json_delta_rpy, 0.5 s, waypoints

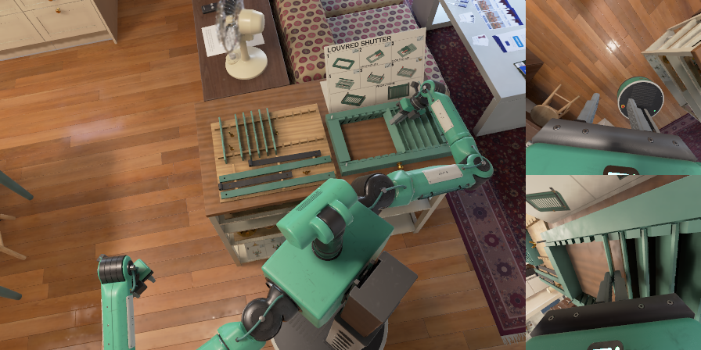R 242 -716 46, 35 46 -82, -51 -64 -57, 6. L 424 419 270, 0 0 -100, -1 -100 0, 52. Base. Camera -121 289 1504, 38 -28 -88, -73 -67 -10

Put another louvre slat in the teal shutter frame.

{"right": {"position": {"x": 3.6, "y": 4.1, "z": -6.9}, "rotation": {"roll": 0.0, "pitch": 0.1, "yaw": 0.0}, "grip": 0.00}, "left": {"position": {"x": 0.2, "y": 0.0, "z": -0.2}, "rotation": {"roll": -0.1, "pitch": 0.0, "yaw": 0.0}}}
